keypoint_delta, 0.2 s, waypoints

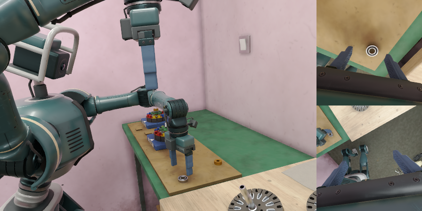R -19 55 469, 0 100 0, 3 0 -100, 110. L 41 405 765, 0 100 1, 53 1 -85, 78. Base. Camera 465, -2 23 97, 100 10 0

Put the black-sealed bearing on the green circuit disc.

R500500500 L502513491499500500500500500 B500500500
